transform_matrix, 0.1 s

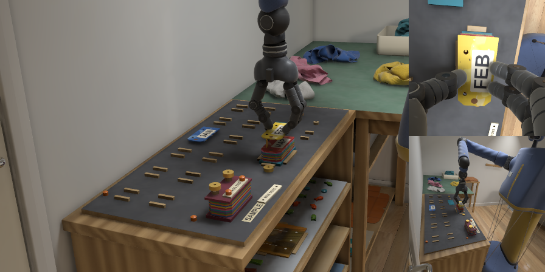R 568 -97 105, -2 -1 -100, -98 -21 2, 30, tips 0 -25 176, 15 27 179, -15 27 179. Base. Camera -189 1099 617, 60 -72 -36, -78 -62 -6
matrix: 0.209 -0.978 -0.020 0.568 -0.978 -0.209 -0.007 -0.097 0.003 0.021 -1.000 0.105; gripper: 0.030; thumb: 0.000 -0.025 0.176; index: 0.015 0.027 0.179; middle: -0.015 0.027 0.179
base: 0.000 0.000 0.000

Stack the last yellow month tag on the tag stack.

matrix: 0.209 -0.978 -0.020 0.568 -0.978 -0.209 -0.007 -0.096 0.003 0.021 -1.000 0.103; gripper: 0.015; thumb: 0.000 -0.014 0.173; index: 0.015 0.017 0.176; middle: -0.015 0.017 0.176
